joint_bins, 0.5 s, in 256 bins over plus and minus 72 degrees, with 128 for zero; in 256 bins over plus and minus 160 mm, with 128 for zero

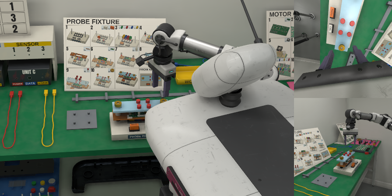R joints 64 113 -77 105 -64 96 -56, 687 -52 164, 0 0 -100, 98 18 0, 60. Torso joints 505. Camera -642 568 1205, 74 -32 -60, -37 -93 3

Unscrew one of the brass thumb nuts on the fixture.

130 127 126 127 126 127 157 121 128
